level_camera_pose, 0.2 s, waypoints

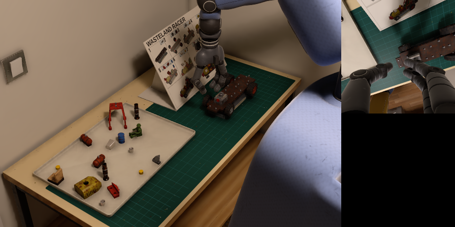R 133 1005 1526, 2 100 0, 87 -2 50, 27, tips 0 -25 176, 15 24 178, -15 24 178. Base. Camera 1151, -1 59 80, 100 1 0
R533751631502600500587498550027t500500500i500500500m500500500 B500500500

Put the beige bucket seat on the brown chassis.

R524750625502600499599498516019t500503500i500496500m500496500
